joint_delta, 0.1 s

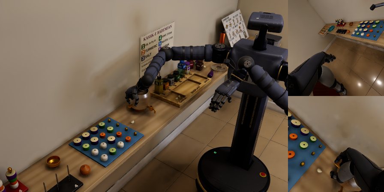R joints 83 61 -89 79 -127 98 -79, 553 -528 152, -9 -1 -100, 8 -100 0, 17, tips 15 25 124, 15 70 125, 7 44 74, -10 40 66, -22 39 60. L joints 86 18 -54 99 60 -101 45, 546 15 367, 0 0 -100, -93 37 0, 96, tips 15 12 123, 21 -106 124, 4 -106 125, -13 -107 122, -28 -104 102. Torso joints 676. Base. Camera 1766 468 1192, -68 -51 -53, -61 80 1

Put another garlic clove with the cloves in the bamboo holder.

R459488490482491457524499t500500500i500500500m500500499r500500500l500500500 B500500500
